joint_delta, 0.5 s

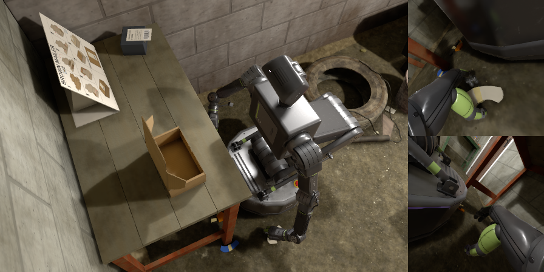R joints -36 30 13 90 105 -62 -110, 202 -296 246, 19 32 -93, 45 81 37, 70, tips 15 4 124, 24 89 125, 6 89 126, -10 40 66, -21 39 59. L joints -10 15 24 26 87 -51 -143, 121 334 14, -1 0 -100, -68 73 0, 65, tips 15 -7 124, 24 -87 125, 6 -87 125, -10 -40 66, -21 -39 60. Torso joints 19. Base. Camera 634 593 1995, -19 -45 -87, -91 42 -2

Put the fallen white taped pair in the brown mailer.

R500500500500500500500499t500500500m500500500r500500500l500500499 L497499499506498501505491t500494500i500506500m500505501r500500500l500500500
